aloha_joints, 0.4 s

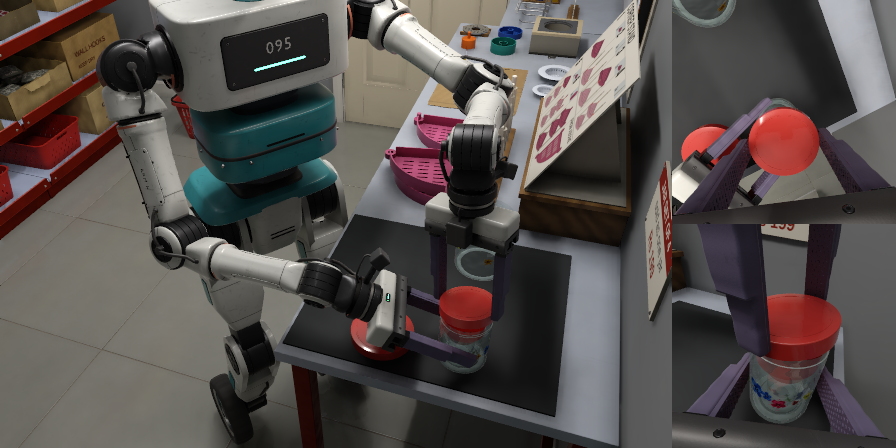R joints 24 5 -32 80 -131 38 -35, 595 81 44, 56 72 -41, 79 -61 0, 78. L joints 73 14 -64 69 -118 96 159, 590 80 129, 15 -4 -99, 93 36 12, 88. Torso joints 382. Base. Camera 1070 -412 814, -69 38 -62, 51 86 -4
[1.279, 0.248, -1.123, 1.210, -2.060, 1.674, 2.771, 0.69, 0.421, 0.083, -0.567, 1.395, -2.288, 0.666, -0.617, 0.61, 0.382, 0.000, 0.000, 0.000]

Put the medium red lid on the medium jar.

[1.309, 0.185, -1.128, 1.065, -2.036, 1.696, 2.715, 0.62, 0.421, 0.083, -0.568, 1.391, -2.285, 0.663, -0.621, 0.53, 0.382, 0.000, 0.000, 0.000]
